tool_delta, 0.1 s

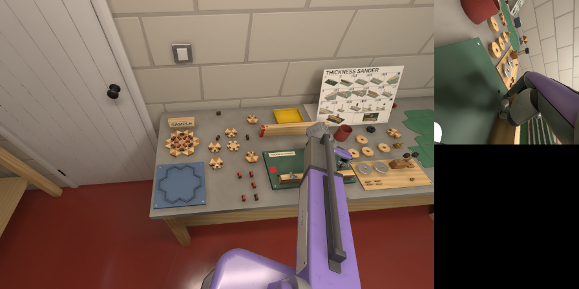R 543 786 460, 13 87 -48, 99 -11 8, 1, tips 14 33 122, 16 65 123, 7 33 77, -8 29 70, -17 30 60. Base. Camera 831, 0 80 60, 100 0 0

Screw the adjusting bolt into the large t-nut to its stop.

R500503500547495473505t501495500i500504501m500500502r500501501l500500501 B500500500
